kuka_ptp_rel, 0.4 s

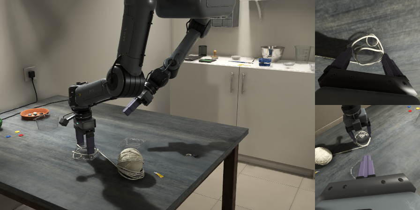R joints 37 43 -106 103 11 -16 -137, 330 -18 145, 37 69 -62, 88 -47 0, 0. L joints 3 10 -17 76 -36 -72 -61, 401 173 39, 2 -1 -100, 93 -38 2, 87. Torso joints 608. Base. Camera -529 1090 592, 51 -81 -29, -85 -53 -2

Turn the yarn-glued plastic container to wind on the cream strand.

R: PTP_REL {A1 0.06, A2 0.07, A3 0.02, A4 0.10, A5 -0.06, A6 -0.03, A7 0.03}
L: PTP_REL {A1 -3.60, A2 -1.77, A3 2.55, A4 3.18, A5 6.48, A6 -1.68, A7 5.30}
L: GRIP(85.3)
